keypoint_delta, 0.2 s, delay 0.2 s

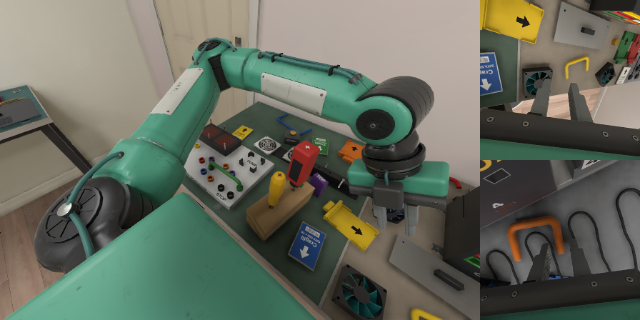R 952 451 -176, 21 97 15, 56 0 -83, 28. L 272 301 138, 38 86 -34, 65 -51 -57, 26. Base. Camera 475, 0 71 70, 100 0 0

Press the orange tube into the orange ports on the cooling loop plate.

R500509500499500500499499500 L500500500 B500500500
